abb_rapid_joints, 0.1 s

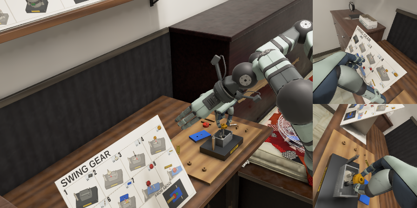R joints 128 39 54 117 33 -4 -60, 475 -83 117, 1 0 -100, 63 78 1, 12, tips 13 21 105, 13 54 106, 6 38 53, -8 36 47. L joints 170 40 55 127 81 -10 77, 454 235 342, 65 -37 -66, -30 -93 23, 81, tips 13 10 103, 18 -89 104, 3 -89 105, -11 -90 102. Torso joints 646. Base. Camera 17 1098 882, 48 -75 -47, -86 -51 -7
T_ROB_R: MoveAbsJ [128.5,38.7,53.6,117.2,33.0,-3.8,-60.4], vmax, fine, tool0;
T_ROB_R: g_MoveTo 12.3;
T_ROB_R: Set_thumb [12.7,21.2,104.7];
T_ROB_R: Set_index [12.8,54.4,105.5];
T_ROB_R: Set_middle [5.6,37.8,52.7];
T_ROB_R: Set_ring [-8.3,35.8,46.7];
T_ROB_L: MoveAbsJ [169.9,39.7,55.1,127.3,80.6,-10.4,76.7], vmax, fine, tool0;
T_ROB_L: g_MoveTo 80.6;
T_ROB_L: Set_thumb [12.6,10.3,103.3];
T_ROB_L: Set_index [17.8,-89.0,104.3];
T_ROB_L: Set_middle [3.4,-89.5,105.3];
T_ROB_L: Set_ring [-10.6,-90.1,102.1];
Set_torso [646.4];
Set_base [0.0,0.0,0.0];

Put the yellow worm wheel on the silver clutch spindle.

T_ROB_R: MoveAbsJ [127.8,38.6,53.2,117.3,32.5,-3.0,-60.8], vmax, fine, tool0;
T_ROB_R: g_MoveTo 0.0;
T_ROB_R: Set_thumb [13.7,30.8,102.7];
T_ROB_R: Set_index [14.0,45.6,103.2];
T_ROB_R: Set_middle [5.6,37.8,52.6];
T_ROB_R: Set_ring [-8.3,35.8,46.6];
Set_base [-0.1,-0.2,0.0];
